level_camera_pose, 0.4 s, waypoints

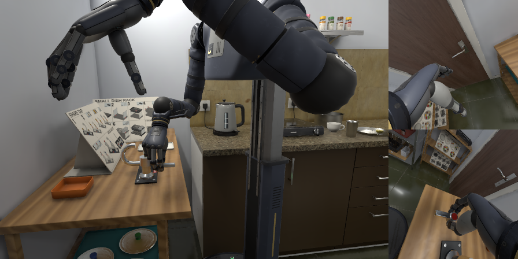R -122 300 760, 0 100 1, -19 1 -98, 17, tips 15 30 124, 23 61 125, 6 62 125, -10 43 56, -22 41 51. L -145 17 375, 0 100 0, 94 0 35, 96, tips 15 12 123, 21 -106 124, 4 -106 125, -13 -107 122, -28 -104 102. Base. Camera 392, 0 22 98, 100 1 0
R470575440500600501481501402017t500500500i500500500m500500500r500500500l500500500 L464504344500600500594500535096t500500500i500500500m500500500r500500500l500500500 B500500500

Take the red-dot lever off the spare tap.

R470588440500600500481500402003t502527490i498487495m500488494l501499501
